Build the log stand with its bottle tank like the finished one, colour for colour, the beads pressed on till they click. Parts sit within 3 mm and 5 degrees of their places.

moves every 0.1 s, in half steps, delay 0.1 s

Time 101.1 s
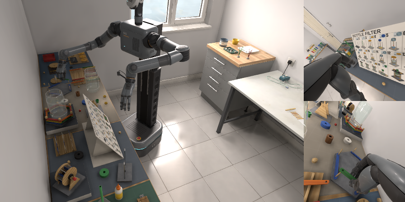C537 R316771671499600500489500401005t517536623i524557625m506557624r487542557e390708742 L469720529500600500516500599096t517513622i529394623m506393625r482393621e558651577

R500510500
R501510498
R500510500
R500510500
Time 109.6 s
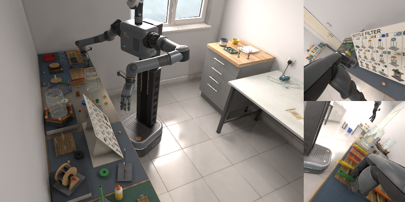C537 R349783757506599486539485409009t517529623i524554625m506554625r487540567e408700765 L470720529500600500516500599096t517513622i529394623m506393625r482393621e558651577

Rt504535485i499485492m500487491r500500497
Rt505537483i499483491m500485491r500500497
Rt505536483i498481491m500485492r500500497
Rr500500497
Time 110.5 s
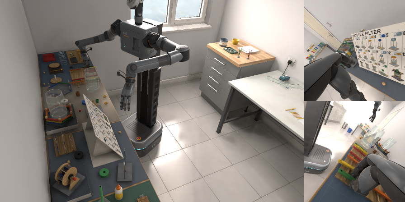C537 R349783757506599486539485409005t516533623i524554625m506554624r487541559e408700765 L469720529500600500516500599096t517513622i529394623m506393625r482393621e558650577

R500474500
R499448497r500501499
R497422493500502500500
R487422472500512500500
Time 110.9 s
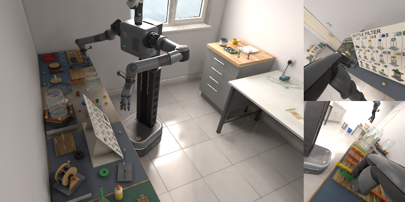C537 R349777757506599486539485409005t516533623i524554625m506554624r487542557e410698768 L469720529500600500516500599096t517513622i529394623m506393625r482393621e558651577

R471444438501524498500e518486516
R460472415502534497500
R455490407504536498500
R454500406503538499500
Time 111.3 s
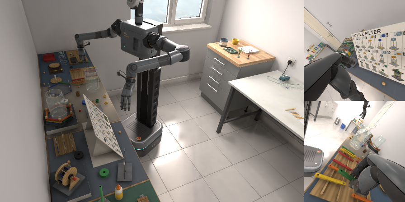C537 R343765745505599487524486404005t516533623i524554625m506554624r486542557e414695771 L470720530500600500516500599096t517513622i529394623m506393625r482393621e558651577

R455502404503538499500
R455500404503538499500
R453500403502538501500
R454500406502538501500e485512483
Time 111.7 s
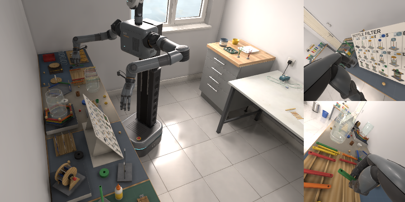C537 R334765724503599489497489401005t516533623i524554625m506554624r486542557e413699768 L470720529500600500516500599096t517513622i529394623m506393625r482393621e558651577

R453500403503540499500
R453500403504538500500
R453500403504538500500
R453500403504540500500
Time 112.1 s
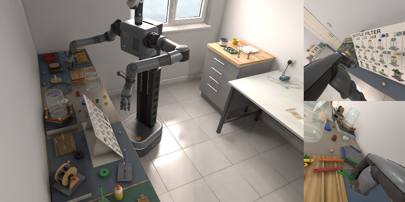C537 R324765704501600491469492405005t516533623i524554625m506554624r486542557e408701764 L469720529500600500516500599096t517513622i529394623m506393625r482393621e558651577

R453500403504538500500
R454500406503538502500
R454502406502538501500
R453502403503538499500
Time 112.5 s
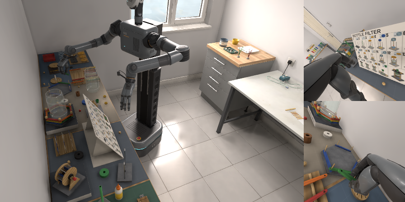C537 R314765683500600494443495418005t516533623i524554625m506554624r486542557e400706754 L469720529500600500516500599096t517513622i529394623m506393625r482393621e558651577

R453500403504538500500
R453500403504540500500
R455502404506540499500
R456502405506538499500
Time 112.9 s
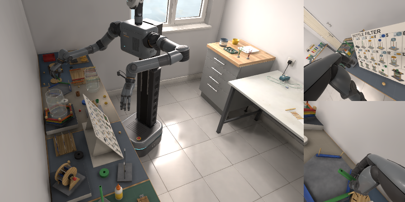C537 R304764663500600496422498437005t516533623i524554625m506554624r486542557e393714734 L469720529500600500516500599096t517513622i529394623m506393625r482393621e558651577

R457502408504536500500
R466508428504528500500
R479520455504516500500
R492522483503508502500
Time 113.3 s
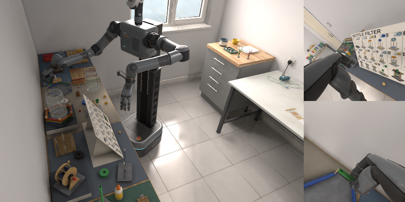C537 R295765644501600499409500459005t516533623i524554625m506554624r486542557e386714711 L469720529500600500516500599096t517513622i529394623m506393625r482393621e558651577

R498512496t506535483i498480490m500485492
hold
hold
hold
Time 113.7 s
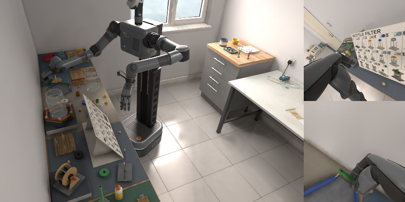C537 R294768642500600501407500462005t516533623i524554625m506554624r486542557e386714707 L470720530500600500516500599096t517513622i529394623m506393625r482393621e558651577

R496504500
R490506501
hold
hold
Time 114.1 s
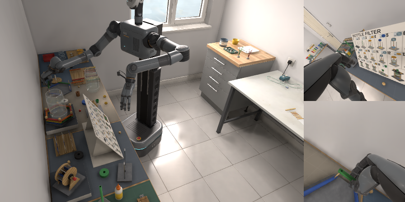C537 R293769641500600501407500462005t516533623i524554625m506554624r486542557e385713706 L469720529500600500516500599096t517513622i529394623m506393625r482393621e558651577

hold
hold
R500504500
R500510500498498499500
R500512500
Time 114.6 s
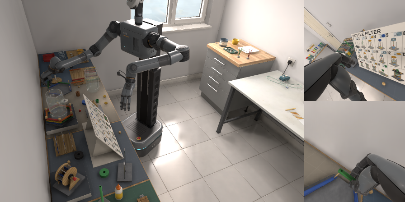C537 R292769642500600501407500462005t516533623i524554625m506554624r486542557e385713706 L470720529500600500516500599096t517513622i529394623m506393625r482393621e558651577

R500510500
R500510500
R502510501
R503510499
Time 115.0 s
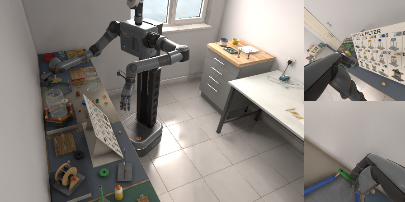C537 R292772642500600500408500461005t516533623i524554625m506554624r486542557e385713705 L469720529500600500516500599096t517513622i529394623m506393625r482393621e558651577

R500512500
R500512500
R500510500
R500510500
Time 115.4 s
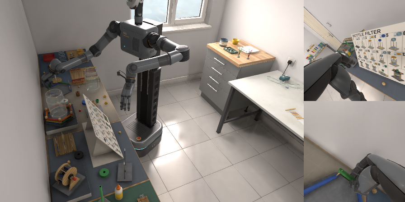C537 R292774642500600500408500461005t516533623i524554625m506554624r486542557e386713704 L469720529500600500516500599096t517513622i529394623m506393625r482393621e558651577

R502510501
R502510501
R500512500
R500512500
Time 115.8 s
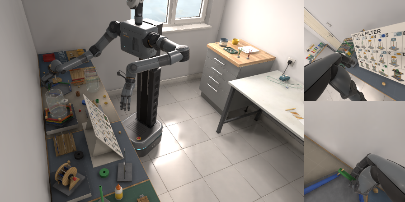C537 R292776642500600500408500461005t516533623i524554625m506554624r486542557e386713704 L469720529500600500516500599096t517513622i529394623m506393625r482393621e558651577

R502510501
R502510501
R502510501
R500512500
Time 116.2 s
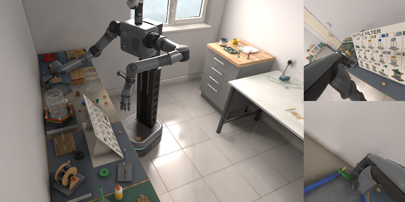C537 R292779642500600500408500461005t516533623i524554625m506554624r486542557e386713703 L469720529500600500516500599096t517513622i529394623m506393625r482393621e558651577

R500512500
R502508501
R502506501
hold
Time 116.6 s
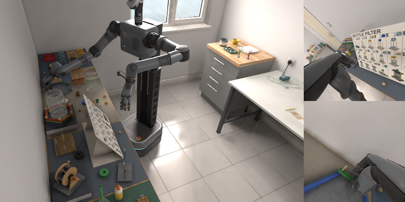C537 R292781642500600500408500461005t516533623i524554625m506554624r486542557e386713702 L469720529500600500516500599096t517513622i529394623m506393625r482393621e558651577

Ri498479489
hold
hold
Rt503518494i499489496m500492496
Rt500499500i500500501m500499500
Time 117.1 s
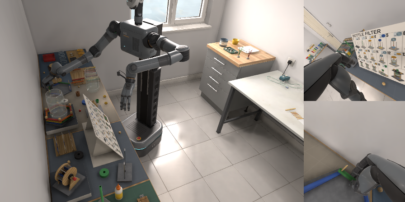C537 R292781642500600500408500461005t516533623i524554625m506554624r486542557e386713702 L469720529500600500516500599096t517513622i529394623m506393625r482393621e558651577

Ri500501500m500501500
Rt500499500i500501500m500501500
Rt500499500i500501499m500502499
R500500500t500498499i500502499m500502499
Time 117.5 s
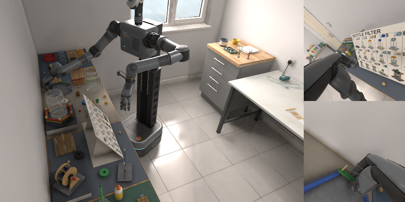C537 R292781642500600500408500461009t517531623i524557625m506557625r486542557e386713702 L469720529500600500516500599096t517513622i529394623m506393625r482393621e558651577

Rt500496500i501508499m500507499r500499504
Rt500497500i501509499m500506500r500499505
Rt500500501i500505500m500504501r500499505
Rt500502501r500499505
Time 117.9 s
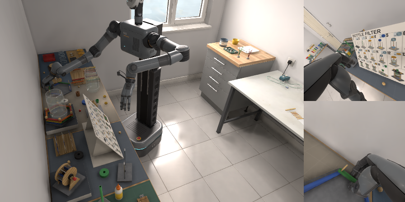C537 R292781642500600500408500461020t516528623i525564624m506563624r487541561e386713702 L469720529500600500516500599096t517513622i529394623m506393625r482393621e558651577

Ri500499501r500499505
hold
Ri500499500
hold
R500490500
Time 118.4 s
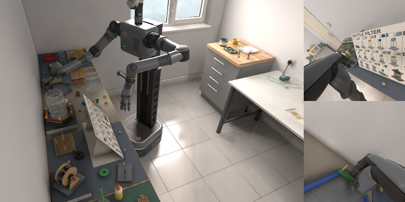C537 R292781642500600500408500461018t517530624i525564625m506564625r487540566e386713702 L469720529500600500516500599096t517513622i529394623m506393625r482393621e558651577

R500474500
R504452505500498500500
R510426511500494500500
R523424527500486500500
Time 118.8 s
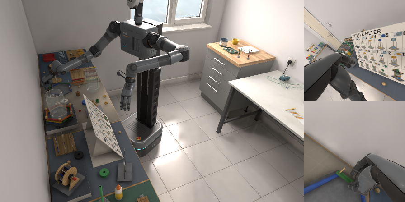C537 R293776642500600500408500461017t517530624i525563625m506564625r487540566e386714704 L469720529500600500516500599096t517513622i529394623m506393625r482393621e558651577

R542452546500472500500
R554480561500464500500
R559494567501462498500
R560500565501462498500
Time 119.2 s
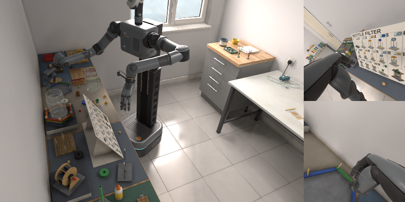C537 R301765650499600500416499445017t517530624i525563625m506564625r487540566e390715721 L470720529500600500516500599096t517513622i529394623m506393625r482393621e558651577

R560500562500462500500
R561500561500462500500
R562500559499462497500
R562500555499462497500
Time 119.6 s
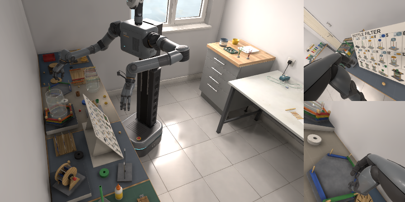C537 R314765664499600500435500424017t517530624i525563625m506564625r487540566e397713741 L469720529500600500516500599096t517513622i529394623m506393625r482393621e558651577

R565502551501462498500
R569502547501462498500
R572502544499462497500
R572502539498462499500
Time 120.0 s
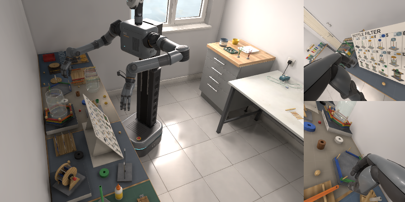C537 R328764675500600500459500409017t517530624i525563625m506564625r487540566e403706756 L469720529500600500516500599096t517513622i529394623m506393625r482393621e558651577

R574502536500462500500
R576500533501462498500
R579502529501462498500
R581502526501462498500
